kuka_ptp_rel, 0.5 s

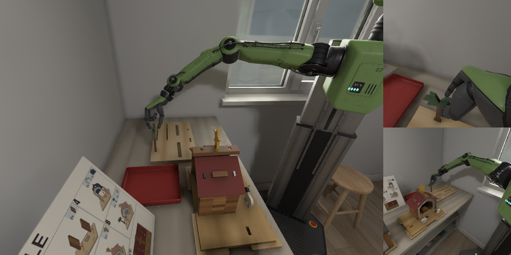R joints -52 100 54 20 156, 432 -719 146, 35 26 -90, 60 -80 0, 13, tips 15 27 125, 15 67 126, 7 44 74, -10 41 66. Torso joints 755. Base. Camera 953 -247 536, -77 -41 -50, -49 87 4

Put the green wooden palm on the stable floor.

PTP_REL {A1 -0.04, A2 0.06, A3 -0.13, A4 0.12, A5 0.07}
GRIP(1.1)
SET_thumb({thumb_x -0.1, thumb_y 8.3, thumb_z 0.1})
SET_index({index_x 1.0, index_y -11.4, index_z 0.2})
